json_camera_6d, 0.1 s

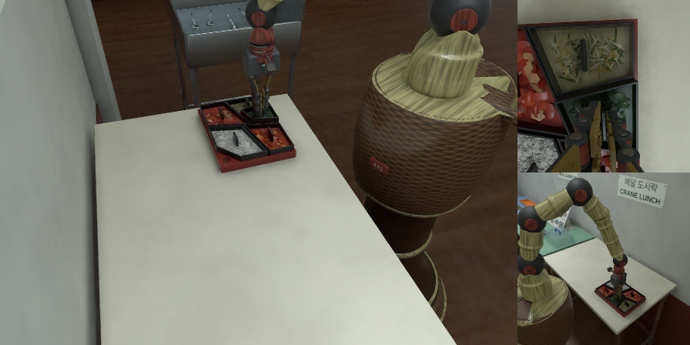R 6 -186 1223, 0 75 67, 95 -21 24, 5. Base. Camera 745, 0 -74 -67
{"arm": {"position": [0.006, -0.186, 1.223], "rotation": [-0.318, -0.632, 0.707, 0.948, -0.208, 0.240], "gripper": 0.005}, "base": [0.000, 0.000, 0.000]}

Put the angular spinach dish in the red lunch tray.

{"arm": {"position": [0.007, -0.178, 1.230], "rotation": [-0.318, -0.632, 0.707, 0.948, -0.207, 0.241], "gripper": 0.000}, "base": [0.000, 0.000, 0.000]}
